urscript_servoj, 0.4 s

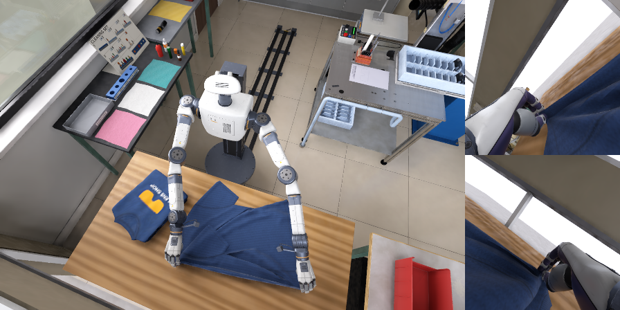R joints 84 -7 -106 19 46 -12 62, 883 24 35, 56 19 -81, 79 18 59, 0, tips 8 53 118, 18 56 125, 3 63 127, -12 53 122, -28 55 109. L joints 85 42 -112 23 90 -4 13, 806 638 33, 51 33 -80, -80 -18 -58, 0, tips 15 -51 120, 18 -61 126, 4 -56 124, -12 -52 122, -28 -54 109. Torso joints 524. Base. Camera 886 319 1333, -45 -15 -88, -30 95 -1
servoj([1.4677, -0.1218, -1.8550, 0.3330, 0.8073, -0.2033, 1.0822]) # right
rq_move(255) # right
set_thumb([0.008, 0.053, 0.118]) # right
set_index([0.018, 0.056, 0.125]) # right
set_middle([0.003, 0.063, 0.127]) # right
set_ring([-0.012, 0.053, 0.122]) # right
set_little([-0.028, 0.055, 0.109]) # right
servoj([1.4878, 0.7316, -1.9610, 0.3941, 1.5661, -0.0742, 0.2253]) # left
rq_move(255) # left
set_thumb([0.015, -0.051, 0.120]) # left
set_index([0.018, -0.061, 0.126]) # left
set_middle([0.004, -0.056, 0.124]) # left
set_ring([-0.012, -0.052, 0.122]) # left
set_little([-0.028, -0.054, 0.109]) # left
set_torso([0.524])
set_base([0.000, 0.000, 0.0000])

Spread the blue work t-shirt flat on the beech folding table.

servoj([1.4698, -0.1271, -1.8561, 0.3207, 0.8432, -0.2001, 1.0483]) # right
set_thumb([0.015, 0.038, 0.123]) # right
set_index([0.021, 0.057, 0.124]) # right
set_middle([0.004, 0.060, 0.125]) # right
set_ring([-0.012, 0.060, 0.122]) # right
set_little([-0.028, 0.062, 0.109]) # right
servoj([1.4820, 0.7304, -1.9103, 0.3855, 1.6182, -0.0887, 0.1280]) # left
set_thumb([0.015, -0.038, 0.123]) # left
set_index([0.020, -0.058, 0.124]) # left
set_middle([0.004, -0.060, 0.125]) # left
set_ring([-0.012, -0.059, 0.122]) # left
set_little([-0.028, -0.062, 0.109]) # left
